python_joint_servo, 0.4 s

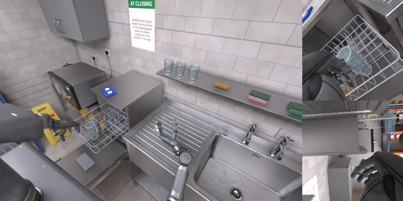R joints 21 -1 87 96 -53 141, 717 -24 250, 66 39 65, -11 90 -43, 89, tips 18 2 148, 25 109 149, 4 109 149, -15 109 144, -32 110 129. L joints -31 88 127 41 -41 41, 384 572 119, -5 15 -99, -99 11 6, 86, tips 18 -3 148, 25 -107 149, 4 -108 149, -15 -108 145, -33 -110 128. Torso joints 871. Camera 95 -263 913, 70 40 -59, 49 -87 -1
right.servo_j([0.361, -0.025, 1.527, 1.674, -0.925, 2.466])
right.gripper.move(0.089)
right.move_thumb(0.018, 0.002, 0.148)
right.move_index(0.025, 0.109, 0.149)
right.move_middle(0.004, 0.109, 0.149)
right.move_ring(-0.015, 0.109, 0.144)
right.move_little(-0.032, 0.110, 0.129)
left.servo_j([-0.550, 1.537, 2.216, 0.715, -0.723, 0.707])
left.gripper.move(0.086)
left.move_thumb(0.018, -0.003, 0.148)
left.move_index(0.025, -0.107, 0.149)
left.move_middle(0.004, -0.108, 0.149)
left.move_ring(-0.015, -0.108, 0.145)
left.move_little(-0.033, -0.110, 0.128)
torso.move(0.871)

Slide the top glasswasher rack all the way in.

right.servo_j([0.362, -0.026, 1.526, 1.673, -0.924, 2.467])
right.move_thumb(0.018, 0.003, 0.148)
right.move_middle(0.004, 0.110, 0.149)
right.move_little(-0.032, 0.111, 0.129)
left.servo_j([-0.552, 1.229, 2.175, 0.614, -0.848, 0.441])
left.move_thumb(0.018, -0.004, 0.148)
left.move_index(0.025, -0.108, 0.149)
